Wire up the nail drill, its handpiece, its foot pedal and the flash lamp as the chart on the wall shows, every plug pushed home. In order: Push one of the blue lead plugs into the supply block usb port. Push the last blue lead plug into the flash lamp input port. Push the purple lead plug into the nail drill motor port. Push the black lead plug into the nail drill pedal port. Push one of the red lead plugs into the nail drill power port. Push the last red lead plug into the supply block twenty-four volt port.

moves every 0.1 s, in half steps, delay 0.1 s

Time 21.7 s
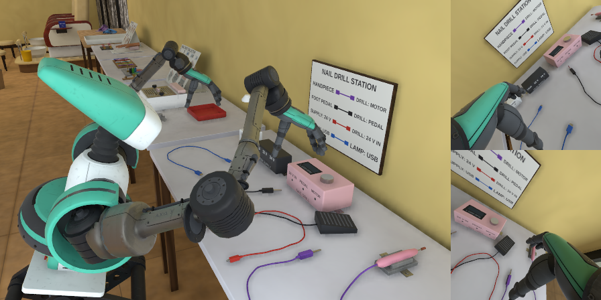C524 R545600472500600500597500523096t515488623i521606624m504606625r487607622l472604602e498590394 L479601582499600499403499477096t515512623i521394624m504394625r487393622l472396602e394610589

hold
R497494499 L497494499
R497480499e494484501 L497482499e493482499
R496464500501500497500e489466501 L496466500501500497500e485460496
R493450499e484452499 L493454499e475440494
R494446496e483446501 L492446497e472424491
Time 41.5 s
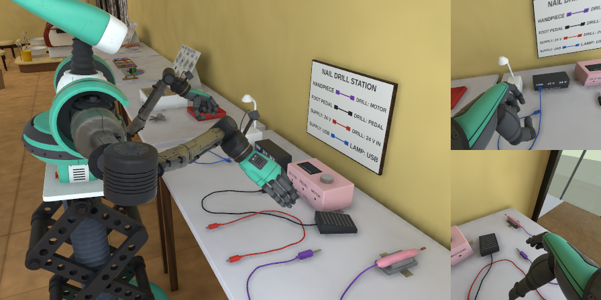C524 R533627474529591530573499431096t515488623i521606624m504606625r487607622l472604602e459576404 L481622603528591469426500433017t517475607i517431608m506457574r490460566l479461559e392641598

B503512505
hold
hold
hold
hold
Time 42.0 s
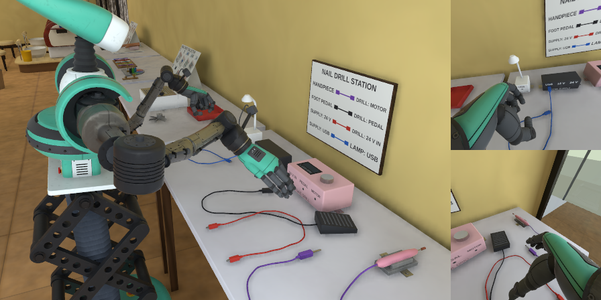C524 R533627480529591531574500432096t515488623i521606624m504606625r487607622l472604602e459576407 L479621607529591470427501432017t517475607i517431608m506457574r490460566l479461559e391641601

hold
hold
hold
L508514498
L518534500
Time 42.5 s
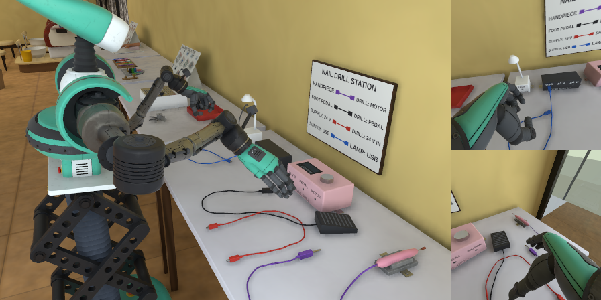C524 R533627480529591531574500432096t515488623i521606624m504606625r487607622l472604602e459576407 L480623607529591470427500432017t517475607i517431608m506457574r490460566l479461559e390641601

L529558500
L538574500
L544588499500502500500
L548594499
L546594498
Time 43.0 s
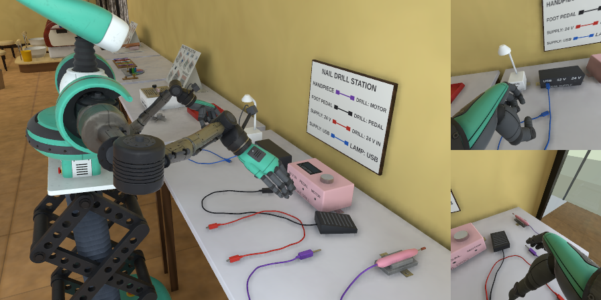C524 R533627480529591531574500432096t515488623i521606624m504606625r487607622l472604602e459576407 L489641607528591469426500432017t517475607i517431608m506457574r490460566l479461559e387643596

L540588496
L529572495499500498500
L516554492
L508532494501500497500
L503516496
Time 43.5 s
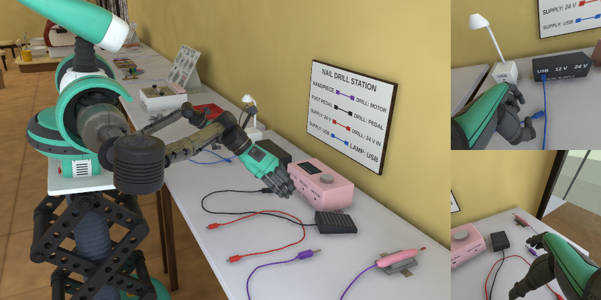C524 R533627480529591531574500432096t515488623i521606624m504606625r487607622l472604602e459576407 L497661606528591468426499433017t517475607i517431608m506457574r490460566l479461559e386644592

L502506499
L500502500
hold
hold
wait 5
L505510496t500499500i500501500
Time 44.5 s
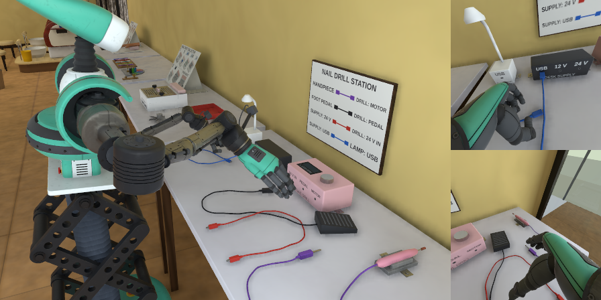C524 R533627480529591531574500432096t515488623i521606624m504606625r487607622l472604602e459576407 L497662606529591469426500432017t517475607i517431608m506457574r490460566l479461559e386645592

L508520489t500496499i500504499m500500499r500500499l500500499
L510522489t500498500i500502500m500500501r499500500l500500501
L510522489t500497499i500502499m500499500l500499500
L509522491t501494498i501505498m500500498r500500498l500499498e502500499
L506520493t500501500i500501500m500499500r501500500l501500500e499498507
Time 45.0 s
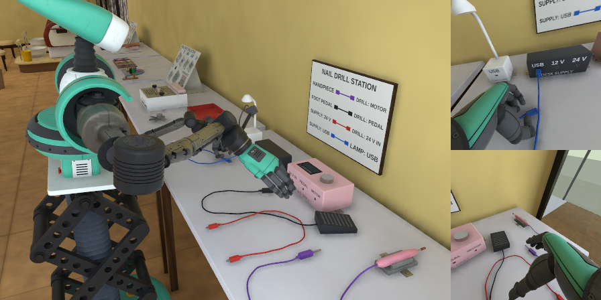C524 R533627480529591531574500432096t515488623i521606624m504606625r487607622l472604602e459576407 L500668603529591469426500432010t517471606i518435606m506456573r490460565l479460559e386645591

L505518496t500498500i500503500m500500499r500500499l500501499e498498505
L503516496t500503501i500498501m500500502r500500501l500501501
L501510497i500498501
Lr500500501
hold
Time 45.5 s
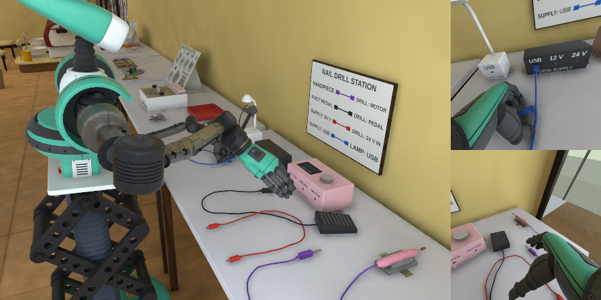C524 R533627480529591531574500432096t515488623i521606624m504606625r487607622l472604602e459576407 L500672602529591469426500432012t518472606i518434608m506457574r490460566l479461559e386645591

hold
L500500500
hold
L500502500
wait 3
L499498498t500495500i500505500
L499494498
L500494500i500505500
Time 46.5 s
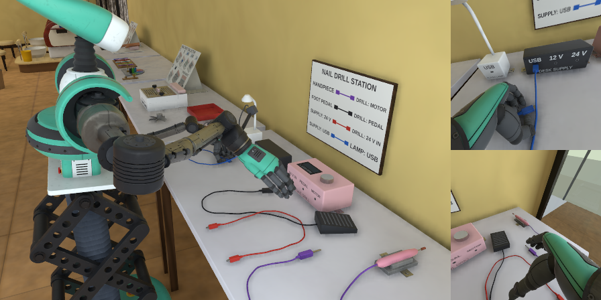C524 R533627480529591531574500432096t515488623i521606624m504606625r487607622l472604602e459576407 L500671602529591469426500432007t518469606i518437608m506457574r490460566l479461559e386645591

Li501505500
Lt500499500i501505500
Lt500498500i501505500
Lt500497500i500505500
Lt500500499i500502499
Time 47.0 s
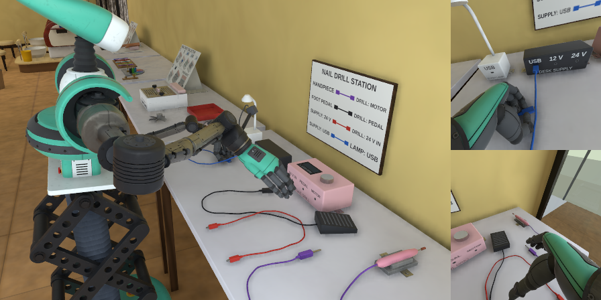C524 R533627480529591531574500432096t515488623i521606624m504606625r487607622l472604602e459576407 L500671602529591469426500432002t518467607i519443609m506457574r490460566l479461559e386645591

Lt500497498i500504497m500500498r500500499l500500499
Lt500496497i501505496m500500497r500500497l501500497
Lt501495498i501505497m500500497
Li501506497m500500497r500500497l501499497
L498498501t500495498i501507497m500500497r500500497l501499497
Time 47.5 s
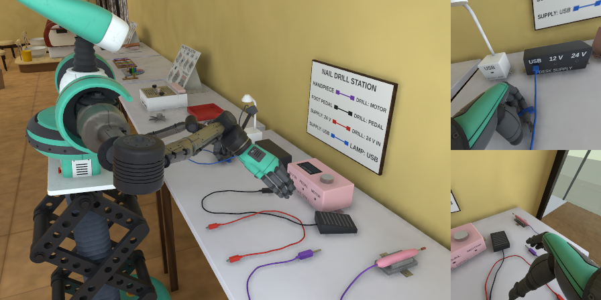C524 R533627480529591531574500432096t515488623i521606624m504606625r487607622l472604602e459576407 L500671602529591469426500432002t518466606i518443608m506456571r490460563l479461556e386645591

L491488509t500494497m500500497
L483472519498498501500t500493497i501508496m500500497r500500497l500500498
L480448527498494501500t501492496i502509495m500500497r500499498l500499498
L481432531500488500500t501491496m500500497r500499498
L491448528500476500500t501490495i502510494m500500497l500499499
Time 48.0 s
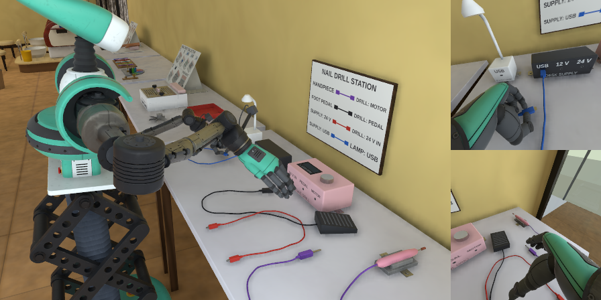C524 R533627480529591531574500432096t515488623i521606624m504606625r487607622l472604602e459576407 L497661608530590470430500429002t518467607i519443609m507456566r490459559l479459553e385644593

L499476527500466500500m500499498r499499499l500499499
L504488527500462500500t501489494i502511493e516498501
L504490527500460500500t501488494r500499499e516496510
L502490528500460500500i502512493m500500501r500499500e520496504
L501492526500462500500t502487493i503513492e522494509
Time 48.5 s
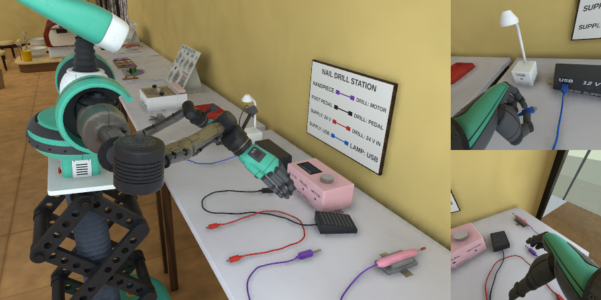C524 R533627480529591531574500432096t515488623i521606624m504606625r487607622l472604602e459576407 L497657616539590482459500409002t518467607i518443609m507455564r490458557l479458552e389644593

L504492527500462500500t501488494i502511494m500500499r500499499e525494506
L504496527501462502500t501490495i502510495e528492507
L504496527501462502500t501489494i502511494l500500499e527490511
L504496527500462500500t501490495i502510494e530490508
L504498527500462500500r500500499e532488511
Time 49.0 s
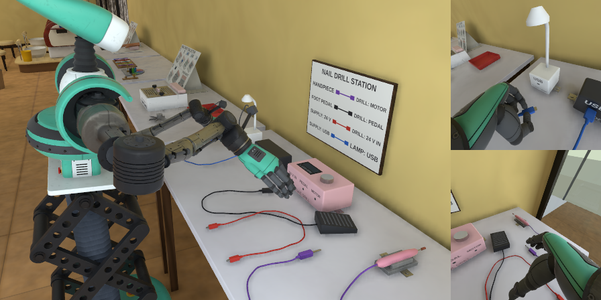C524 R533627480529591531574500432096t515488623i521606624m504606625r487607622l472604602e459576407 L498655624542591497494500400002t518467607i518443609m507455563r490457557l478458551e397642595

L504500527500460500500e534486511
L502502528500460500500e537486507
L506502526500462500500e536482512
L508508527500464500500e538482506
L511514528500466500500t501489494i502511493
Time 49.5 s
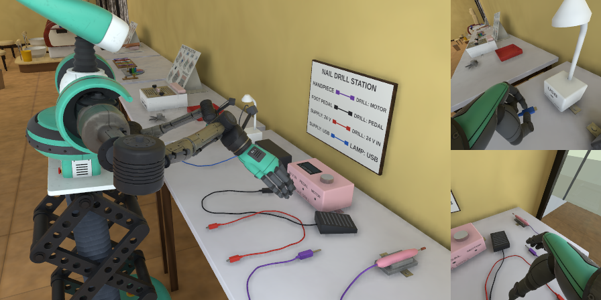C524 R533627480529591531574500432096t515488623i521606624m504606625r487607622l472604602e459576407 L500656632540591512530500405002t518467607i518443609m507455563r490457556l478459551e407637598

L517528521500480500500t501490495i502510494m500499499
L522536514e520488504
L519526509t501489494i502511493e514486516
L512510507500500500500t502487493i503512492e509488515
L506500504t502488493r499499499e506494508
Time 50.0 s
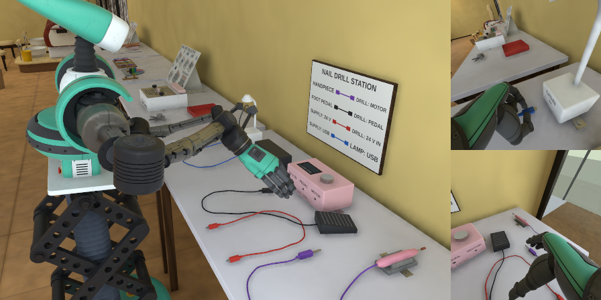C524 R533627480529591531574500432096t515488623i521606624m504606625r487607622l472604602e459576407 L504663636539591516539500408003t518467607i518443609m507454562r490457556l478459551e412634599

L503498501500500500500t501490495i502510494
L500498500
hold
hold
hold
L516500510497504499500
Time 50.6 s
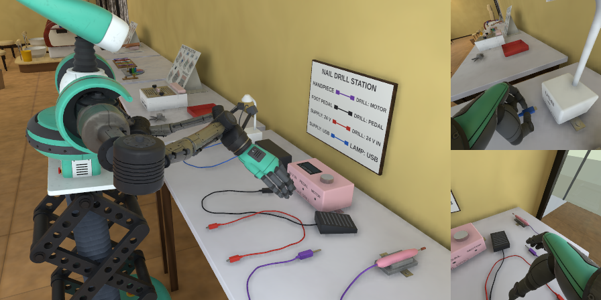C524 R533627480529591531574500432096t515488623i521606624m504606625r487607622l472604602e459576407 L504663636539591516539500408003t518467607i518443609m507454562r490457556l478458551e412634599

L533502518495508498500e518480516
L532502516t501489494i502511493e521476521
L523500511t501487493i503512492e518480516
L517498508500496500500i503512493
L511496506500490500500t500490495i502510494
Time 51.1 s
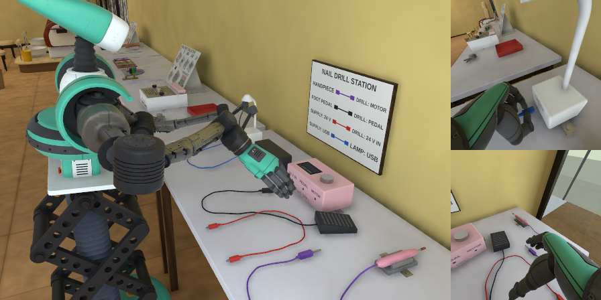C524 R533627480529591531574500432096t515488623i521606624m504606625r487607622l472604602e459576407 L511664639540591513536497407003t518467607i518443609m507454562r490457556l478458551e418629602

L507496501499490498500t501490495
L507496501499494498500t502488494i503512493
Lt502486492i503513491
Lt503484491i503515490
Lt503482490i504517489
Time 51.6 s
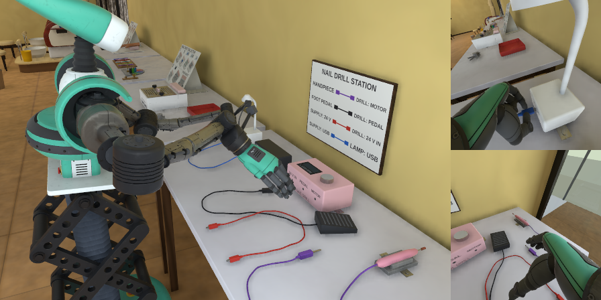C524 R532627480529591531574500432096t515488623i521606624m504606625r487607622l472604602e459576407 L512663640539591515542497409003t517466607i518443609m507454562r490457556l478458551e420627601

Lt504481488i504518487
Lt504480487i504519486
hold
hold
L507500501500488500500
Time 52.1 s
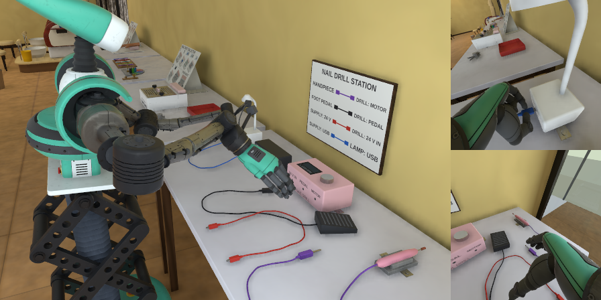C524 R532627480529591531574500432096t515488623i521606624m504606625r487607622l472604602e459576407 L512663640539591515542497409003t516466607i518443609m507454562r490457556l478458551e420627601

L512500501500480500500
L515498504500484500500
L517500508500490500500
L518500509
L516502510
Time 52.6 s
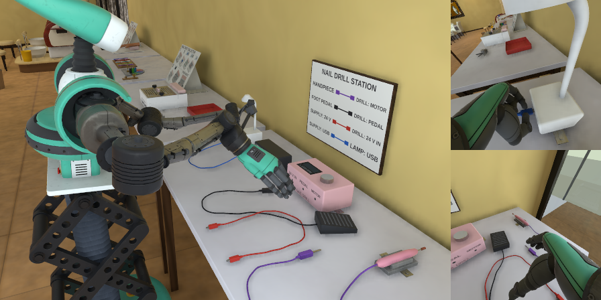C524 R532627480529591531574500432096t515488623i521606624m504606625r487607622l472604602e459576407 L514663640537591519552497415002t514466607i518443609m507454562r490457556l478458551e426623598

hold
L510502506
hold
hold
L504502503500510500500t505485491i503515490
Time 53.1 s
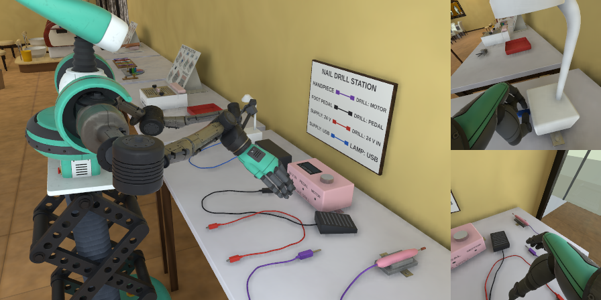C524 R532627480529591531574500432096t515488623i521606624m504606625r487607622l472604602e459576407 L515663640537591519552497415002t514466607i518443609m507454562r490457556l478458551e427623598

L501502502500518500500t502495497i501506497
L501502502500514500500t500501500i500499500
L501502502500506500500t499502500
L489506494503504501500t499503500i499497500
L476508487504506500500i499497500
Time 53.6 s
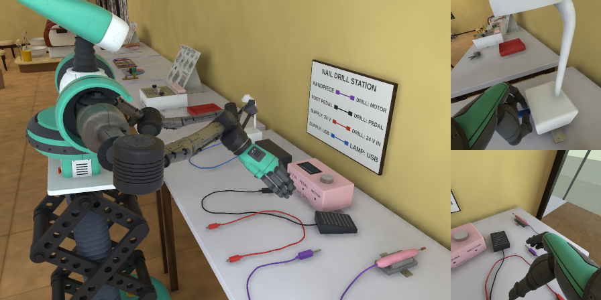C524 R533627480529591531574500432096t515488623i521606624m504606625r487607622l472604602e459576407 L515663641539591516544497410004t515467607i519442609m507454562r490457556l478458551e423626600

L472508487504508500500t501506500i499492499m500501504r500502504l500501503
L475508490503508501500t502506501i499492499m500501506
L486506493503504501500t502503500m500500506r500502507l501502506
Lt502500500m500500506r500500504
Lm500501505r500500504l500500503
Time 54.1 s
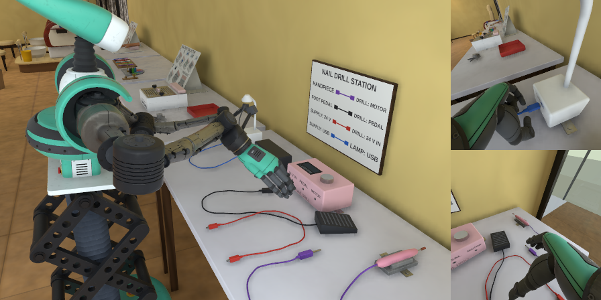C524 R533627480529591531574500432096t515488623i521606624m504606625r487607622l472604602e459576407 L510665638539590517539500408015t516474607i517433608m507455570r490459562l479461557e417630600

Lm500501504l500500502
Lm500501503r500500502
hold
Lr500501501l501500501
L499496498r500501501
L499494498t501497500i501503500
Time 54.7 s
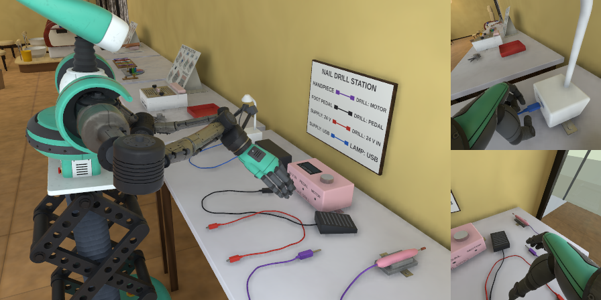C524 R533627480529591531574500432096t515488623i521606624m504606625r487607622l472604602e459576407 L510665638539590517539500408013t517473607i517432608m507457574r490460565l479461559e417630600

L498496501t501495500i501505500
Li501505500
Li500505500
Li500505500
Lt500499500i501505500
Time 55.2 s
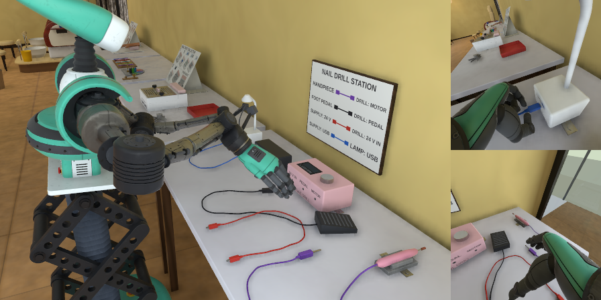C524 R533627480529591531574500432096t515488623i521606624m504606625r487607622l472604602e459576407 L509664638539590517539500408004t518468607i518440608m507457574r490460566l479461559e417630601

Lt500498500i501506500
Lt500497500i501506500
Lt499496499i500506499
Lt500500499i500501499
Lt500498497i500503497m500500499r500500499
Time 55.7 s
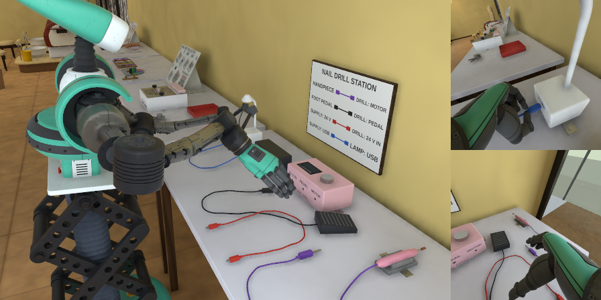C524 R533627480529591531574500432096t515488623i521606624m504606625r487607622l472604602e459576407 L509664638539590517539500408001t517467607i519445609m507457574r490460566l479461559e417630601

Lt501495496i501505496m500500497r500500497l500500497
Lt501494496i502506496
L500498500t501494497m500500497r500500497l501500497
Li501507496m500500497r500500497l501499498
Lt500495497m500500497l501499498
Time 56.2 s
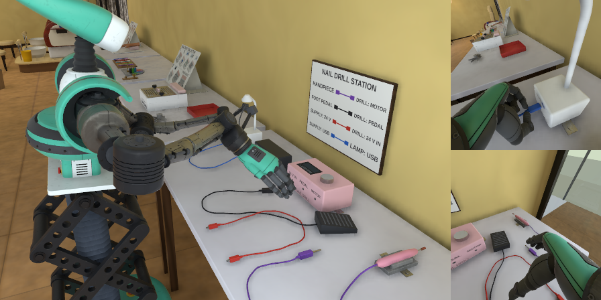C524 R533627480529591531574500432096t515488623i521606624m504606625r487607622l472604602e459576407 L509664638539590517539500408001t518466607i520444608m507457570r490460562l479460556e417630601

Lm500500497r500500497l500500498
Lm500500497l500500498
Lm500500497r500499497l500500498
Lt501493496i502509495m500500497l500499498
L503500501500498500500t502487493i503514491m500499498
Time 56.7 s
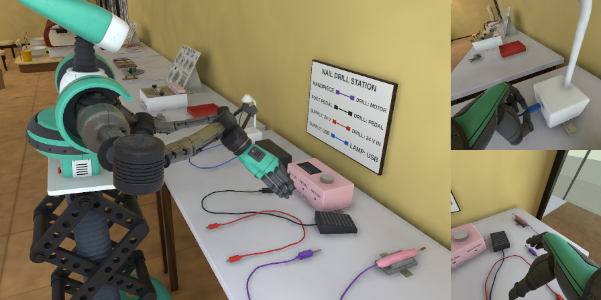C524 R533627480529591531574500432096t515488623i521606624m504606625r487607622l472604602e459576407 L510664638539590517539500408001t518466606i519444608m507457565r490459558l478460552e417630601

L505500502500496500500t502482489i504518487r500498499l500499499
L508498503500494500500m500499499
L509498505500492500500t503481488i504520486m500499499
L513498505500488500500r500499499
L518498505499484498500t504481489m500500499
